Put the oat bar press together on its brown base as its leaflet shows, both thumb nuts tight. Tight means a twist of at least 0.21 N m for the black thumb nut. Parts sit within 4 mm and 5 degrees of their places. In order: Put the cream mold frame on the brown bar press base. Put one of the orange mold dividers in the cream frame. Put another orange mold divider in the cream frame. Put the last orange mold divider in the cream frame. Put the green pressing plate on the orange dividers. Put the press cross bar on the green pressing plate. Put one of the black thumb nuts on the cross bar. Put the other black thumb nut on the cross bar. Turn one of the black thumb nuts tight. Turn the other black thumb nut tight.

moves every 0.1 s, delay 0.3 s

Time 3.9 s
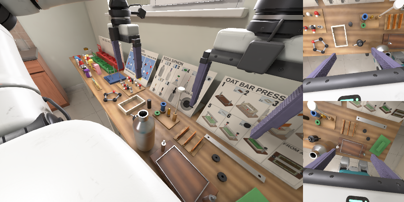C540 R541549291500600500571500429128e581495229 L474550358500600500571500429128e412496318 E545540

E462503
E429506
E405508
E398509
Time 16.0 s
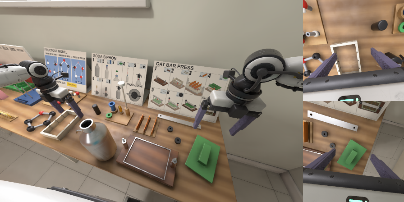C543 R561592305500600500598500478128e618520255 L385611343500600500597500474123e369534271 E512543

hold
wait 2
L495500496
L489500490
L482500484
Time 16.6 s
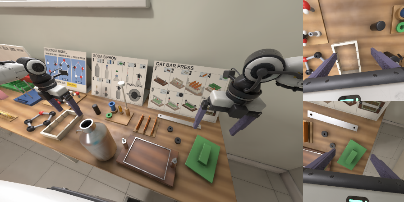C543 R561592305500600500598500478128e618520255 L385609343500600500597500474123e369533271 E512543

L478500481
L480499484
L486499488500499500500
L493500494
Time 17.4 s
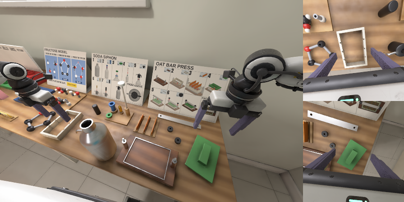C543 R561592305500600500598500478128e618520255 L374609334500600500597500475123e364538259 E512543

L500516500
L501521500
L500522500
L500520501
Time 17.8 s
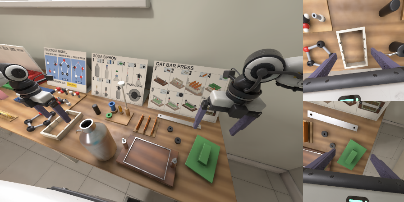C543 R561592305500600500598500478128e618520255 L374611334500600500597500475123e364538260 E512543

L500515501
L500509500
L500504500
hold
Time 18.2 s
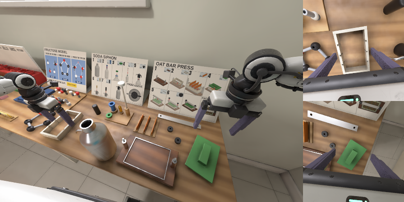C543 R561592305500600500598500478128e618520255 L375620334500600499597500475123e365538261 E512543

hold
L500500500500500500473
hold
hold
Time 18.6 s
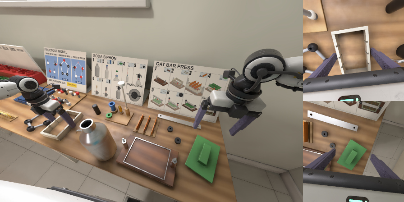C543 R561592305500600500598500478128e618520255 L374623334500600500597500475123e365538262 E512543

hold
hold
hold
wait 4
L500496500
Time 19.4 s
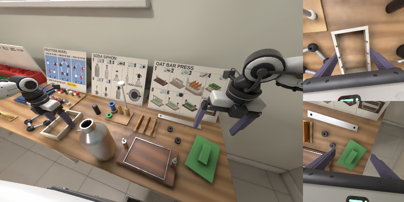C543 R561592305500600500598500478128e618520255 L374623334500600500597500475107e365538262 E512543

L501490499
L505480498500502500500
L510473496500505500500
L518467492500508500500
L525465488500511500500
L530463486500514500500
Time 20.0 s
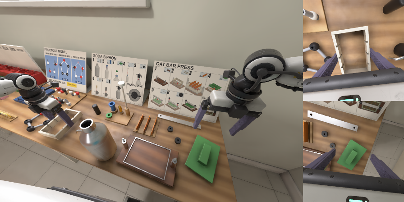C543 R561592305500600500598500478128e618520255 L375619333500600500597500474107e364538260 E512543

L533463485499515500500
L535464485499515500500
L536464486499515500500
L537464486499515499500
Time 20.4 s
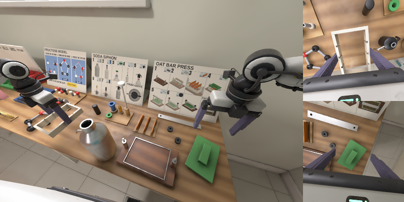C543 R561592305500600500598500478128e618520255 L386603329500600501591501459107e363539256 E512543

L538465486499515499500
L538465486499515500500
L537465487499515500500
L538465487499514499500e509480519
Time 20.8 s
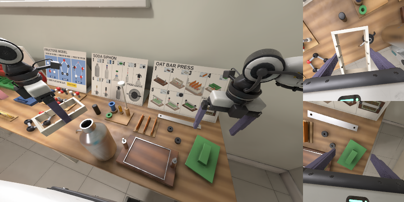C543 R561592305500600500598500478128e618520255 L401587322499600501579501439107e364536259 E512543

L538466487499514499500e511477520
L539470486500515500500e513475520
L541476486500515500500e515475520
L544484485499515499500
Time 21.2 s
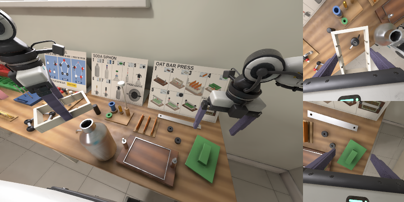C543 R561592305500600500598500478128e618520255 L417572316499600500564500423107e367530267 E512543

L547492484499515499500
L549497483500514499500
L550500482500514499500e526477523
L550501482499515499500e530476523
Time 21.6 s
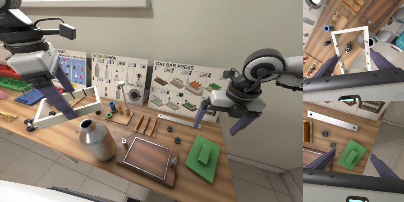C543 R561592305500600500598500478128e618520255 L435561310499600500544501410107e374519276 E512543

L550501482499515499500e533478523
L548504484500515499500e536482523
L546510485500515499500e536487522
L541520487499515498500e534494520
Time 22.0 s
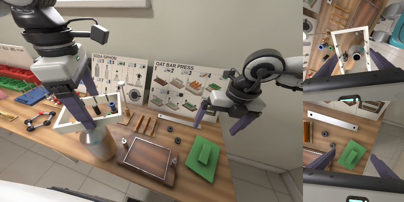C543 R561592305500600500598500478128e618520255 L457561302499600500523501403107e386509286 E512543

L536529490499515499500
L532537491500516499500
L530542492500516499500
L528541493500515499500
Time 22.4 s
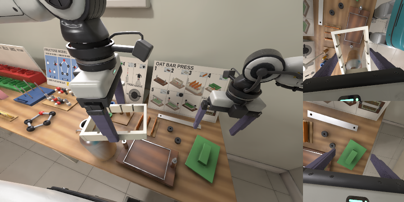C543 R561592305500600500598500478128e618520255 L476565295499600500500500400107e402502296 E512543

L525538494500514499500
L519528495500511499500e521511511
L512518497500507499500e512506506
L506509499e507502502
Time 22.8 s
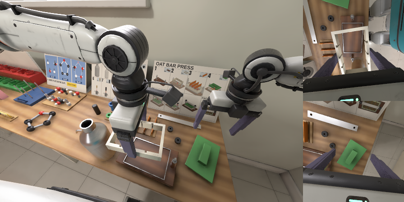C543 R561592305500600500598500478128e618520255 L489582291499600500476500403107e417507305 E512543

hold
hold
hold
L500503501
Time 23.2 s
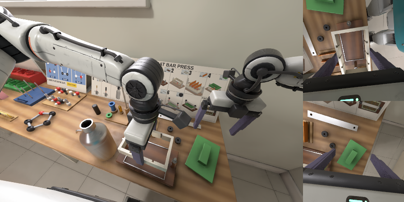C543 R561592305500600500598500478128e618520255 L495591289499600500465500406107e424510308 E512543

L499509501500501500500
L499519501
L499527501
L499532500
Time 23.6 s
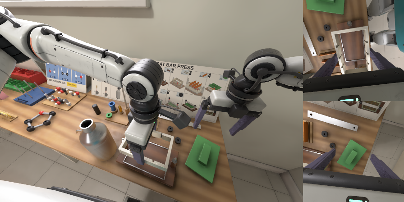C543 R561592305500600500598500478128e618520255 L495593290500600500465500406107e424511308 E512543

L499535500
L500533500
L500528500e505513504
L500520500e502508503
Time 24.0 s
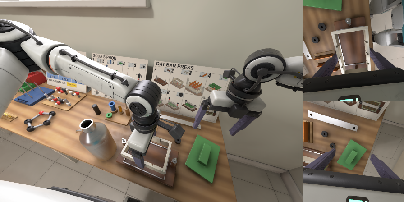C543 R561592305500600500598500478128e618520255 L495605290499600500464500407107e426517311 E512543

L500513500500500499507e502506501
L500507500
L500504500
hold
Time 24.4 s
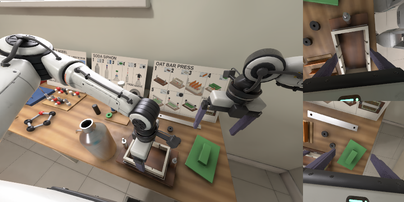C543 R561592305500600500598500478128e618520255 L495617290500600500464500407107e428523313 E512543

hold
L500501500
hold
hold
L500501500500500500515
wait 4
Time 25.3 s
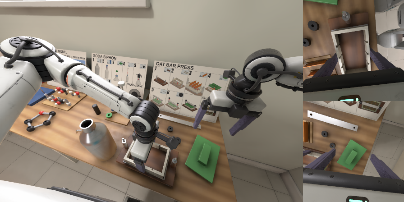C543 R561592305500600500598500478128e618520255 L495618290500600500464500407108e428524313 E512543

L500500500
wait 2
L500495500
L500488500500499500500
L500478502500494500500
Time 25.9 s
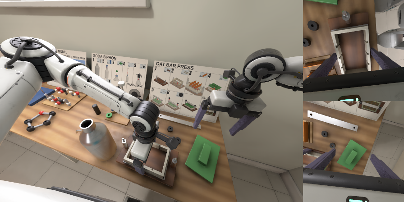C543 R561592305500600500598500478128e618520255 L495618290500600500464500407123e428524313 E512543

L501470505500488500500
L502464510500478500500
L504462516500470500460
L506469525500465500460e496482494
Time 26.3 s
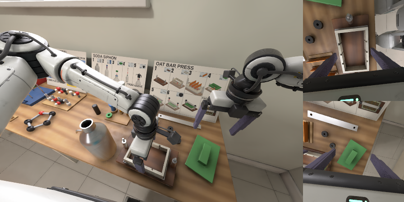C543 R561592305500600500598500478128e618520255 L495611290500600500470500404123e427522312 E512543

L507480533500462500460e501487496
L508490540500462501500e505494499
L509498545500462500460e509500501
L510507544500462500460e511504503
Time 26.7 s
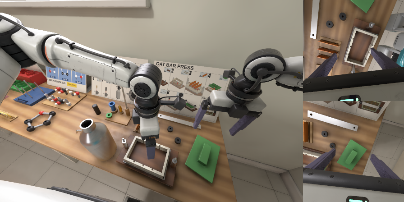C543 R561592305500600500598500478128e618520255 L497596299500600500518500402114e424514310 E512543

L509515539500462500460e513508505
L507525530501464500460e511510505
L504532522501467500500e511513505
L503528514501475500460
